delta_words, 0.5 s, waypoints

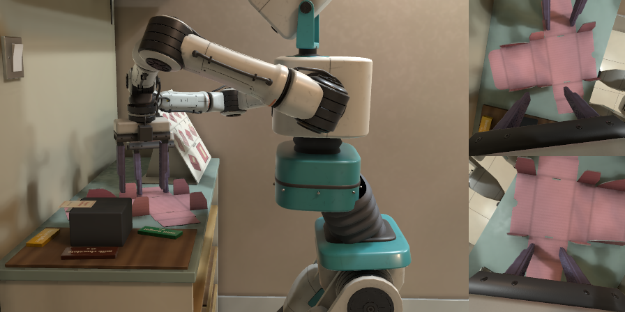R -232 396 1512, 6 99 -15, -93 0 -36, 64. L -224 330 1301, -3 100 8, 93 0 36, 88. Base. Camera 412, 0 19 98, 100 -1 0

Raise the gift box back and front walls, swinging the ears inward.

R right 1 down 11 near 2 tipaway 0 close 1 L left 41 down 6 near 4 tipnear 3 tipright 1 close 48 B500500500
